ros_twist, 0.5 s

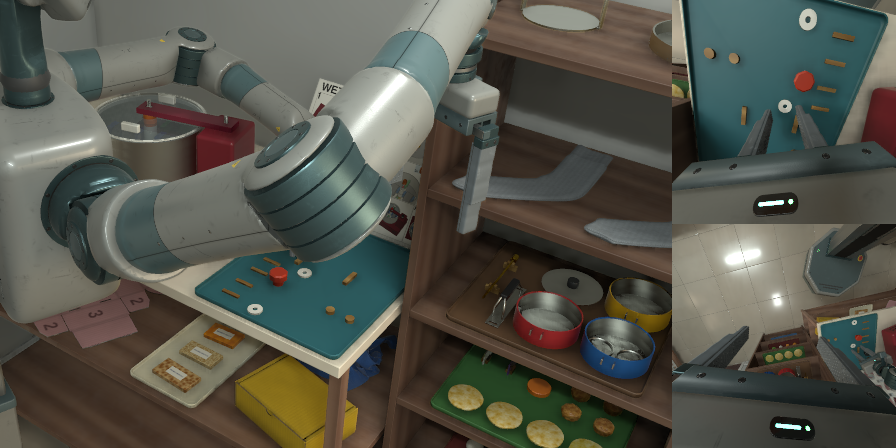R 400 -452 495, 0 0 -100, 0 100 0, 128. L 580 37 61, 1 0 -100, -65 76 0, 44. Base. Camera -260 -1080 1012, 54 66 -53, 80 -60 7

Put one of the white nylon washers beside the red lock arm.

right_twist: {linear: {x: 0.000, y: 0.000, z: 0.000}, angular: {x: 0.00, y: 0.00, z: 0.00}}
right_gripper: {position: 0.128}
left_twist: {linear: {x: -0.003, y: 0.003, z: -0.077}, angular: {x: 0.00, y: 0.00, z: 0.00}}
left_gripper: {position: 0.044}
cmd_vel: {linear: {x: 0.000, y: 0.000}, angular: {z: 0.000}}
